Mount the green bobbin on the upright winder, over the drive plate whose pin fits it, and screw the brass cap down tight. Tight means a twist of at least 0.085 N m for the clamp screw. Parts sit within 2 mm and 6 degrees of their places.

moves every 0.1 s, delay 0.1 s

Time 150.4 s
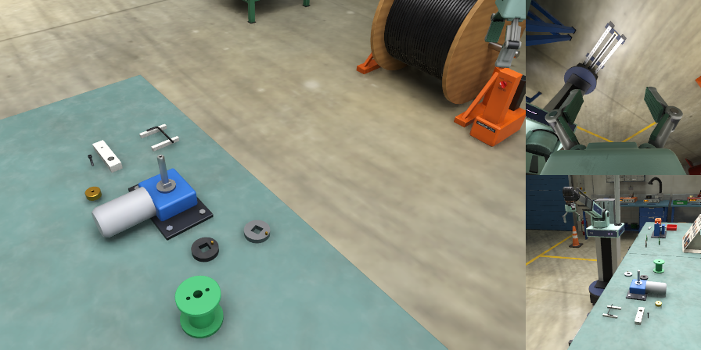C542 R614605458499600502518498598096e628559438

hold
B502500503
B507500510
B515500520
B523500530
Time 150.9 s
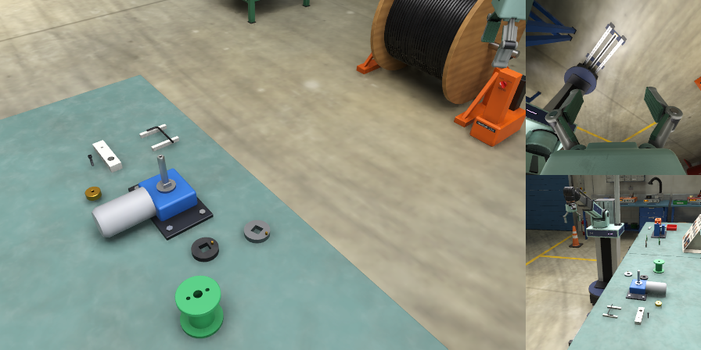C542 R611605457498600502516498599096e626559438

B531499540
B538498549
B545496557
B551493564
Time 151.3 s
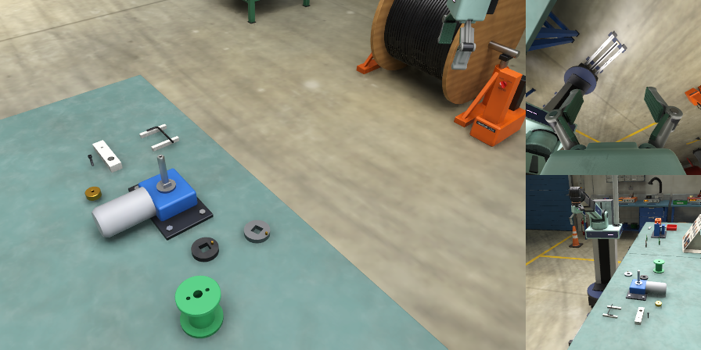C542 R587605455498600502504498600096e607559438

B557490570
B561487575
B563483579
B564478581
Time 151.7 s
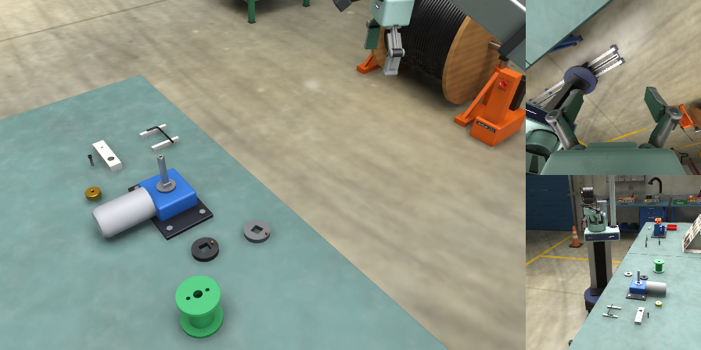C542 R550605449498600502483498598096e574559436

B564474582
B563470582
B559467581
B554465579
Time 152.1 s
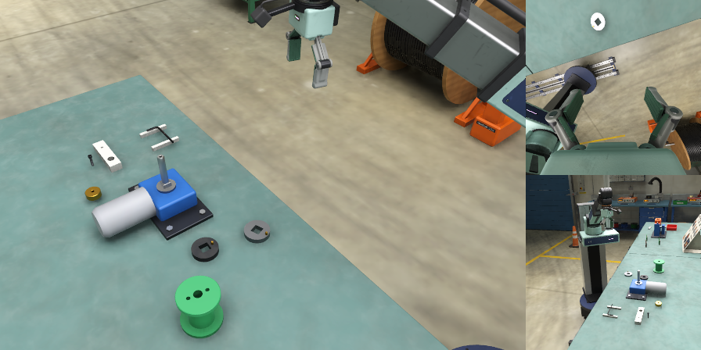C542 R514605438498600501460498591096e540559430

B549464575
B544464569
B537466563
B530469556
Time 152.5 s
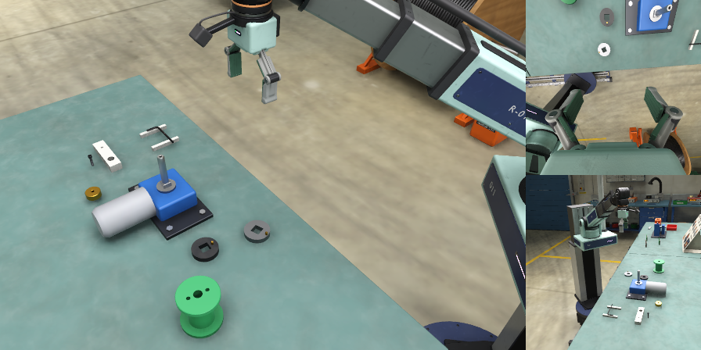C542 R491605424498600501441498581096e516559422

B524473548
B519478538
B514483529
B508488519
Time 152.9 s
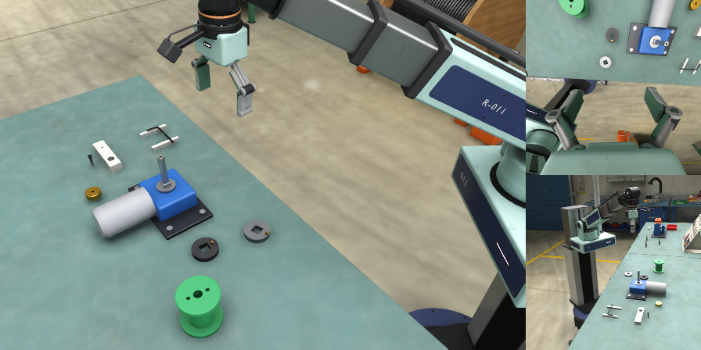C542 R480605415497600500431498572096e505559415

B504494509
hold
hold
hold
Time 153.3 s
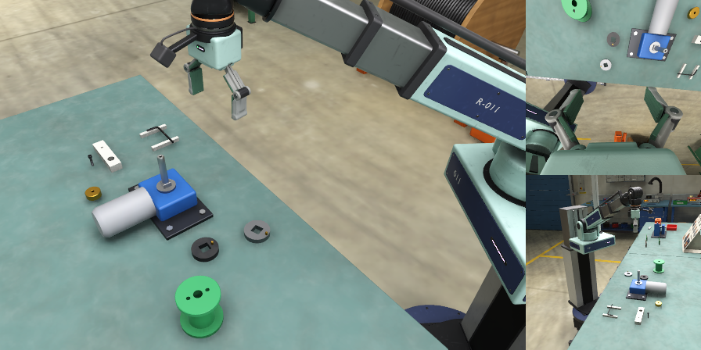C542 R479606412497600500429498570096e503559413

hold
hold
R498512498498502502500
R496526497496504504500
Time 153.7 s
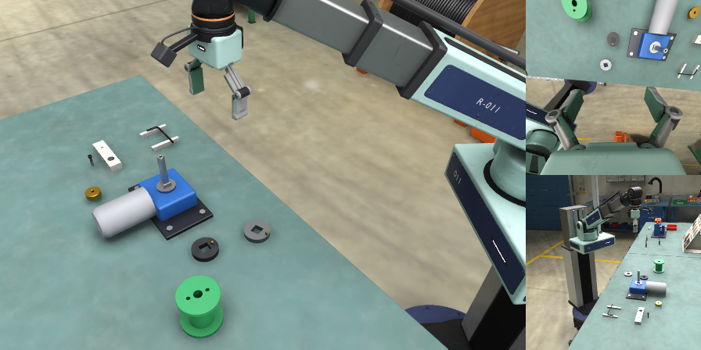C542 R479605413497600500429498571096e503559413

R493544494493507506500
R491555493492509508492
R490562492490510511500
R489564491489511513487
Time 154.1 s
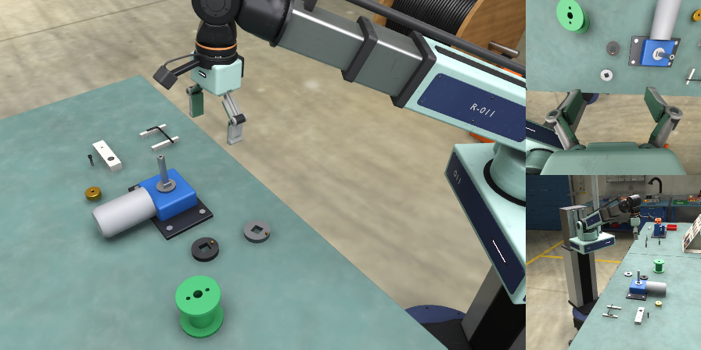C542 R476619411490599493435499576092e505570414

R489565491489512514500
R490564491489512514496
R490565492490512515500
R490564493490512515500
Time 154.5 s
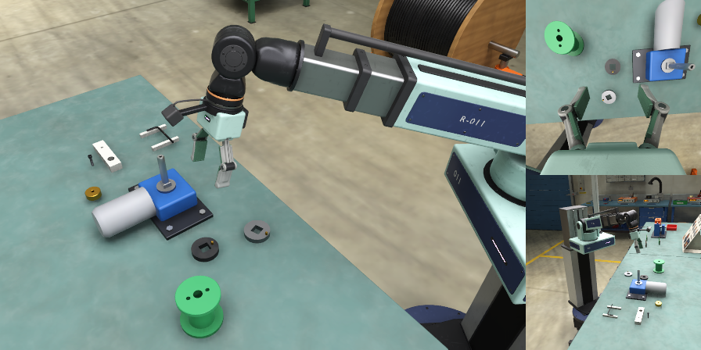C542 R473641408474595484445499584079e511590416

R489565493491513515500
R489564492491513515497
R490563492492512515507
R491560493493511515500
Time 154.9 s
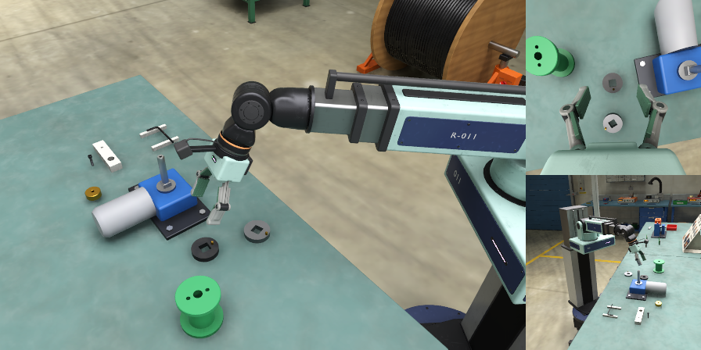C542 R469662405456588480458500591076e518611417

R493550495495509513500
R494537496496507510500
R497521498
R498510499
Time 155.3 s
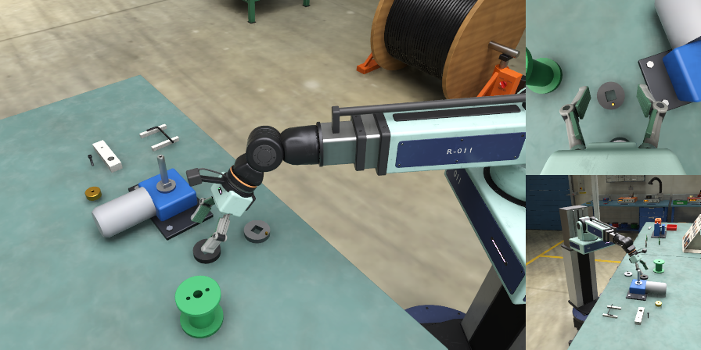C542 R466678404443579480467500594076e524629415

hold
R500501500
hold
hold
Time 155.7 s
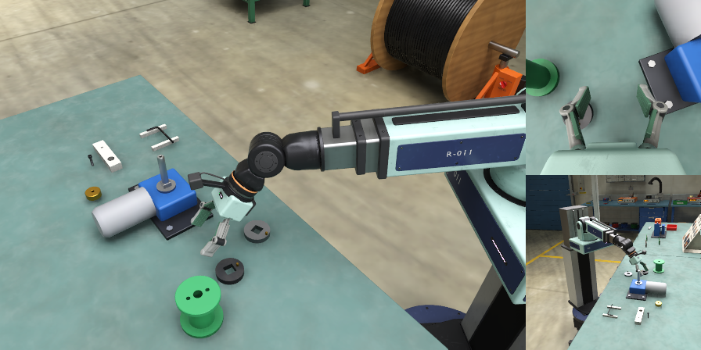C542 R466680404441579480468500595076e524632415

R506498494500495500500
R512496488500490500500
R518494482500483500500
R521494479500479500500
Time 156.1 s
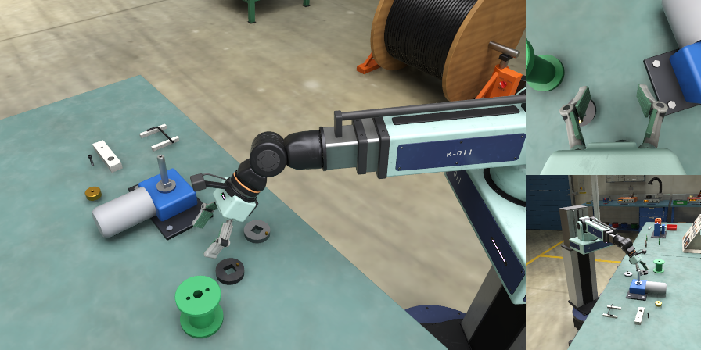C542 R468679401443579476462500592076e525632415

R523497478500476499500
R523501478500475499500
R521504480500478500500
R517506484500482500500
